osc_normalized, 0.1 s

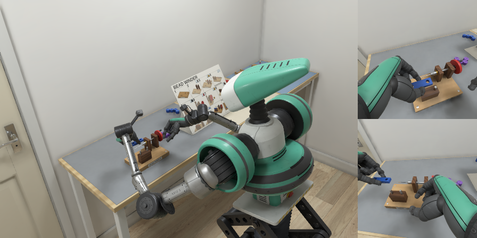R 536 51 937, 12 68 -73, 98 -18 0, 11, tips 16 29 125, 15 66 126, 7 44 75, -10 40 66, -21 39 59. L 604 182 955, 0 -53 -85, -100 1 -1, 7, tips 16 -29 124, 16 -58 126, 7 -44 67, -10 -42 59, -21 -40 54. Base. Camera -468 870 1773, 64 -58 -50, -70 -71 -6

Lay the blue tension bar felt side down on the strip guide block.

[0.000, -0.002, 0.000, 0.000, 0.000, 0.000, 0.77, 0.000, 0.000, 0.000, 0.000, 0.000, 0.000, 0.000, 0.000, 0.000, 0.000, 0.000, 0.000, 0.000, 0.000, 0.000, 0.000, 0.000, 0.000, 0.000, 0.000, 0.000, 1.00, 0.000, 0.000, 0.000, 0.000, 0.000, 0.000, 0.000, 0.000, 0.000, 0.000, 0.000, 0.000, 0.000, 0.000, 0.000, 0.001, -0.071, 0.003]
